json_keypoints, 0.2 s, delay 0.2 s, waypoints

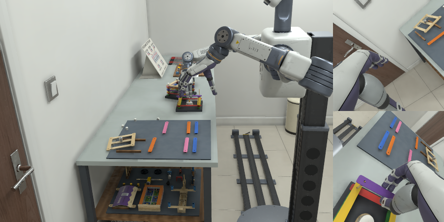R 512 -336 104, -1 0 -100, -3 100 0, 15, tips 14 31 125, 24 61 125, 6 62 125, -10 41 63, -22 39 57. L 374 388 368, 0 0 -100, -100 0 0, 96, tips 15 12 123, 21 -106 124, 4 -106 125, -13 -107 122, -28 -104 102. Base. Camera 236 1556 761, 20 -91 -37, -98 -20 -6
{"right": {"points": [513.1, -335.9, 223.7, 512.5, -353.4, 103.6, 511.3, -318.1, 103.7], "thumb": [14.5, 31.4, 124.6], "index": [23.6, 61.3, 125.3], "middle": [6.4, 62.1, 124.9], "ring": [-9.9, 40.8, 62.7], "little": [-21.5, 39.4, 56.8]}, "left": {"points": [374.0, 388.3, 487.7, 316.0, 388.2, 367.7, 432.0, 388.3, 367.7], "thumb": [15.1, 12.0, 123.1], "index": [21.1, -105.7, 124.2], "middle": [4.0, -106.2, 125.3], "ring": [-12.5, -106.9, 121.5], "little": [-28.1, -104.4, 102.2]}, "base": [0.0, 0.0, 0.000]}

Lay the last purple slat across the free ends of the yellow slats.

{"right": {"points": [513.0, -335.9, 185.7, 512.4, -346.1, 65.6, 511.4, -325.3, 65.7], "thumb": [14.8, 35.5, 124.1], "index": [23.3, 59.5, 124.9], "middle": [6.2, 61.7, 124.4], "ring": [-9.9, 41.0, 62.6], "little": [-21.2, 39.3, 57.6]}, "left": {"points": [373.8, 388.3, 487.0, 315.8, 388.2, 367.1, 431.8, 388.2, 367.0]}, "base": [0.0, 0.1, 0.000]}
